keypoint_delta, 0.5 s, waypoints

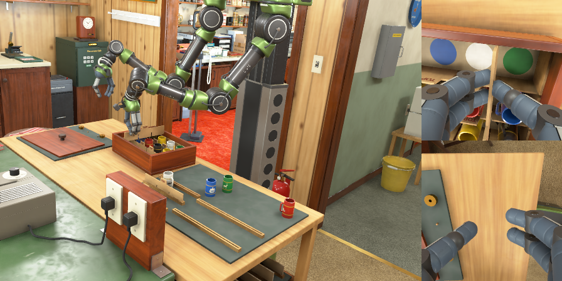R -499 508 1990, 0 100 0, 63 0 78, 30, tips 0 -24 146, 12 23 147, -12 23 147. L -285 566 1623, 9 99 -9, -66 13 74, 0, tips 0 7 144, 12 -7 146, -12 -7 146. Base. Camera 675, 3 34 94, 100 -9 0

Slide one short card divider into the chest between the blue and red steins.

R500500500502500503497500496t500500500i500500501m500500500 L501528501t500477486i500521489m500520490 B500500500
